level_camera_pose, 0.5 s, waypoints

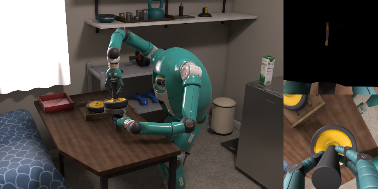R -157 657 1815, 1 100 -1, 99 -2 -12, 22, tips 0 -20 145, 12 18 146, -12 20 145. L -153 821 1810, -54 9 84, 84 -1 54, 0, tips 0 4 142, 12 -4 145, -12 -3 143. Base. Camera 893, 0 35 94, 100 -1 0
R461664704501600499599498488022t500500500i500500500m500500500 L462705702446509584584499554000t500500500i500500500m500500500 B500500500

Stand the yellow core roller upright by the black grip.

R461665704502600500599498488007t500521492i500484494m500480492 L462705702446509584584499554032t500528502i500477502m500476503
